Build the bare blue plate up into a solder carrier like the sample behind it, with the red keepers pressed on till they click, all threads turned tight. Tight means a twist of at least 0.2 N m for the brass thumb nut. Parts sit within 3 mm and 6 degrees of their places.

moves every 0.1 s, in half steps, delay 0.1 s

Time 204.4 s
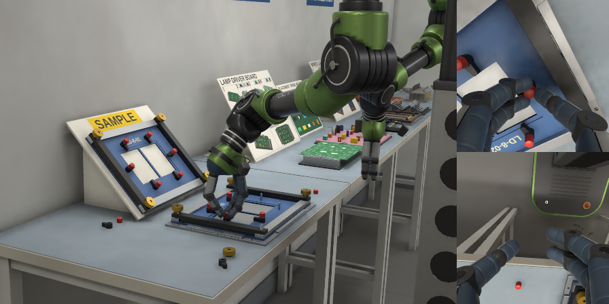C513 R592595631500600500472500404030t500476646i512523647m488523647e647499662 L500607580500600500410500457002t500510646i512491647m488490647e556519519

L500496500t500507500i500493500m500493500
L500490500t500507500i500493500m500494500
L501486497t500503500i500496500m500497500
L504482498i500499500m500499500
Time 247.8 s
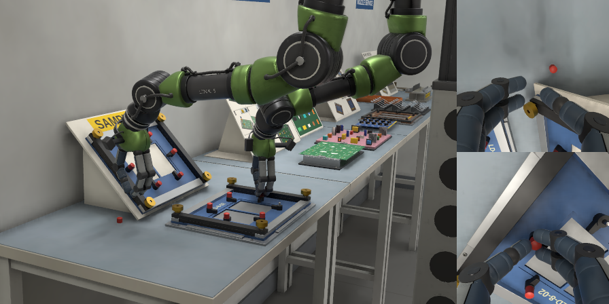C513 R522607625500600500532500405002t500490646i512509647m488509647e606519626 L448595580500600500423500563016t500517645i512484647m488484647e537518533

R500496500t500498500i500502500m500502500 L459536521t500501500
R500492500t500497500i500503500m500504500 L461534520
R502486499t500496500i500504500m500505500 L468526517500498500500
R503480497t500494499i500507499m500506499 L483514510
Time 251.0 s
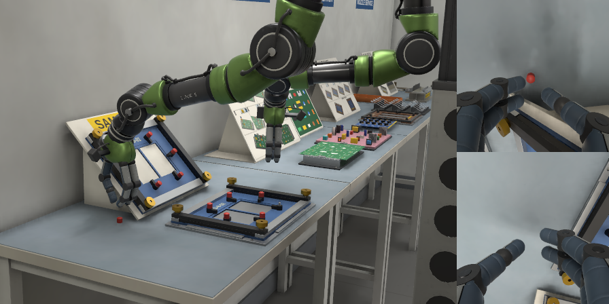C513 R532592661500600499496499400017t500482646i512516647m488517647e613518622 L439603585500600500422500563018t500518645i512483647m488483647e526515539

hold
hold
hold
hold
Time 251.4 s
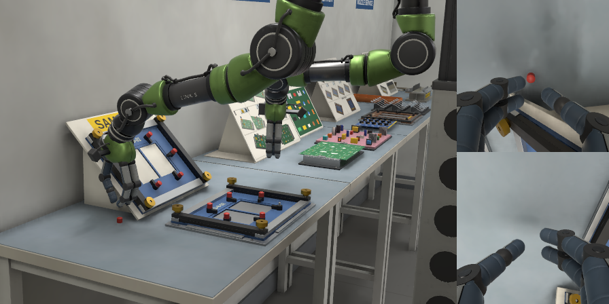C513 R533591667500600500488500401017t500482646i512516647m488517647e611519622 L439603585500600500422500563018t500518645i512483647m488483647e526515539

L500508500500498500500
L500518500500496500500
L500530500500494500500
L501538497500494500500
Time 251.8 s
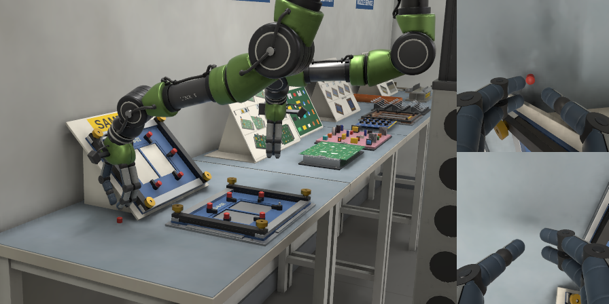C513 R533591667500600500488500401017t500482646i512516647m488517647e611519622 L439604585500600500421500562018t500518645i512483647m488483647e525514539

L501538497
L502534499
L502526499
R502500499 L502520499
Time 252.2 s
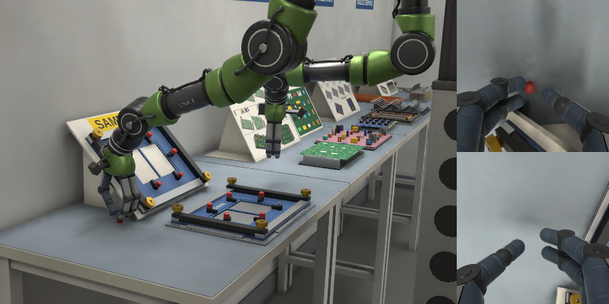C513 R533591667500600500488500401017t500482646i512516647m488517647e611519622 L439611584500600500420500560018t500518645i512483647m488483647e522513541

hold
hold
hold
hold
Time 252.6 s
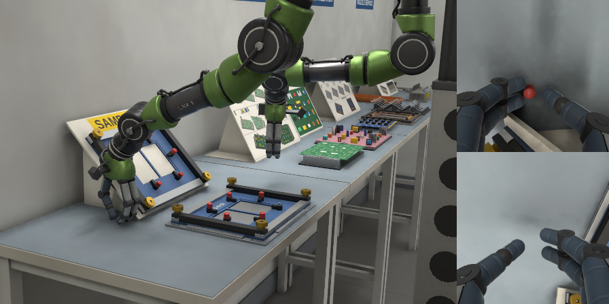C513 R533591667500600500488500401017t500482646i512516647m488517647e611519622 L439613584500600500420500560018t500518645i512483647m488483647e520512542

Lt500496500i500504500m500504500
Lt500495500i500505500m500505500
Li500505500m500505500
Lt500495500i500505500m500505500
Lt500495500i500505500m500505500
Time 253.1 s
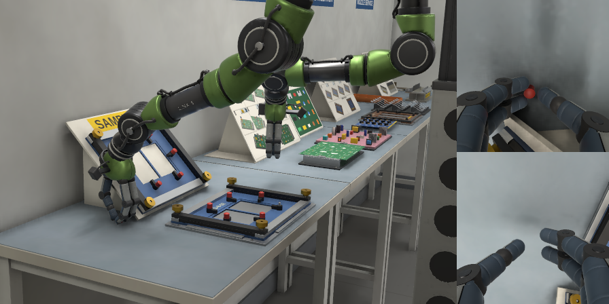C513 R533591667500600500488500401017t500482646i512516647m488517647e611519622 L439613584500600500420500560009t500514645i512488647m488488647e520512542

Lt500495500i500505500m500505500
Lt500501500i500506500m500501500
Lt500497499i500503499m500503499
L502498499t500496498i500502498m500503498
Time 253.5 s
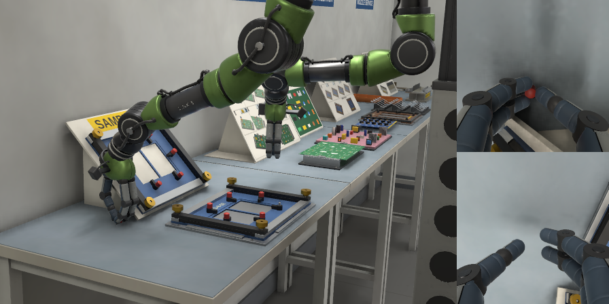C513 R533591667500600500488500401017t500482646i512516647m488517647e611519622 L439613584500600500420500560004t500512646i512491648m488490647e520512542

L504490498t500494498i500502498m500504499
L506478495m500503499
L524470480i500504499
L544466465
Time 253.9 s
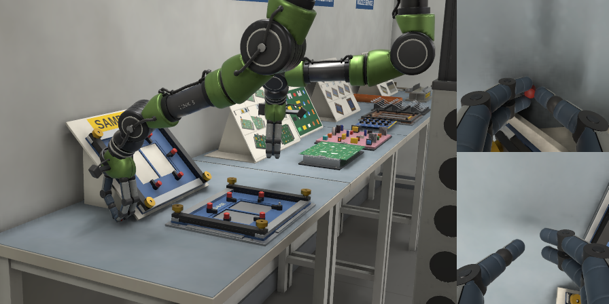C513 R533591667500600500488500401017t500482646i512516647m488517647e611519622 L439611584500600500420500560002t500510645i512491647m488491647e521513541

L573464448500502500500
L594460441500506500500
L616458442500512500500
L632458448500518500500
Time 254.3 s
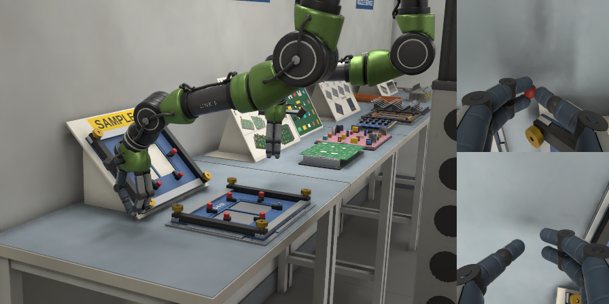C513 R533591667500600500488500401017t500482646i512516647m488517647e611519622 L451605576500600500421500561002t500510645i512491647m488491647e536518534

L642462461500524500500
L649466471500526500500
L653472484500530500500
L655476494499530498500
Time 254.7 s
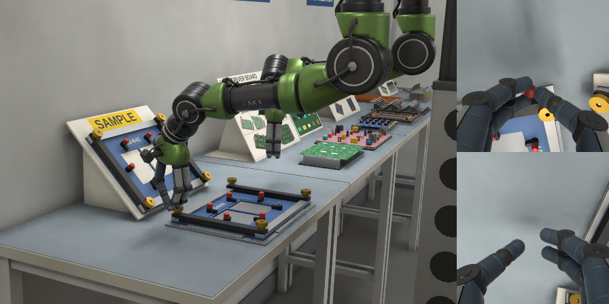C513 R533591667500600500488500401017t500482646i512516647m488517647e611519622 L473599570499600500429499571002t500510645i512491647m488491647e558519523

L655482508499532498500
L652486517499534498500
L644490528502534499500
L632496535502532499500
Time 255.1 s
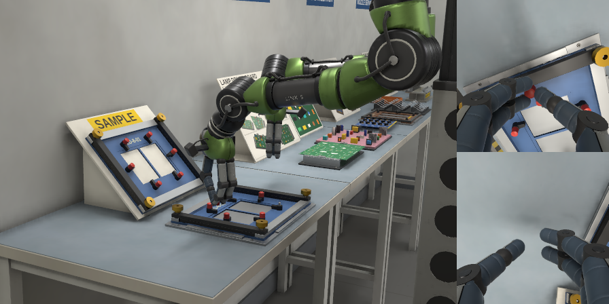C513 R533591667500600500488500401017t500482646i512516647m488517647e611519622 L498596572499600499443500582002t500510645i512491647m488491647e574515511

L619500541505530502500
L608504546511530504500
L601508554518530507500
L595512565524532509500
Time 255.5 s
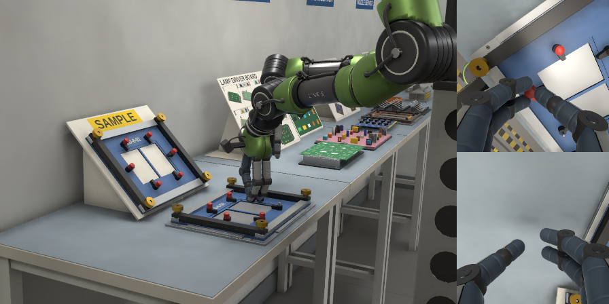C513 R533591667500600500488500401017t500482646i512516647m488517647e611519622 L517596578497600502458497591002t500510645i512491647m488491647e575512498

L588518584521538508500
L582524599512542503500
L562526604497540497500
L541526598482534493500
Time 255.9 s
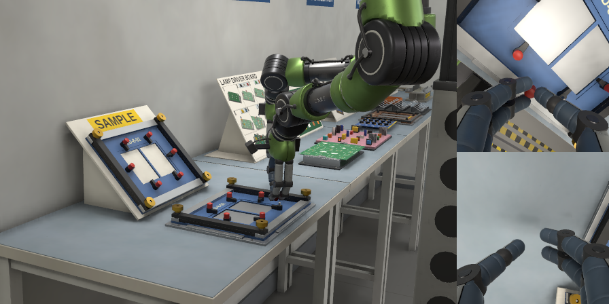C513 R533591667500600500488500401017t500482646i512516647m488517647e611519622 L530599591495599513478487597002t500510645i512491647m488491647e565512492

L521520581477526493500
L510516561480520494500
L504508538
hold
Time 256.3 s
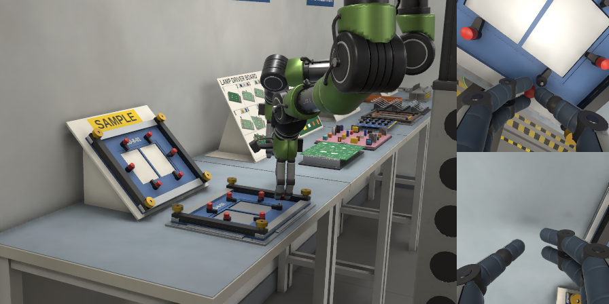C513 R533592667500600500488500401017t500482646i512516647m488517647e611519622 L534602604499600501492499600002t500510645i512491647m488491647e557517506

hold
hold
hold
hold
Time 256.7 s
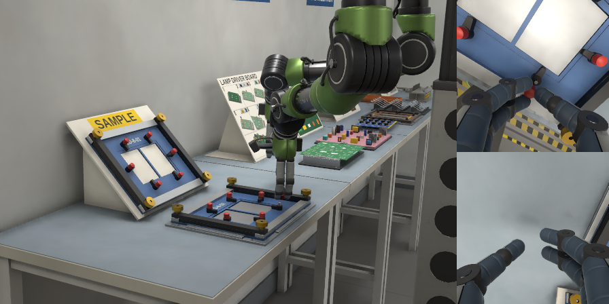C513 R533591667500600500488500401017t500482646i512516647m488517647e611519622 L534603605500600500494500600002t500510645i512491647m488491647e556518509

L499500503
L498502505
L496504506
L496504506
L497506503
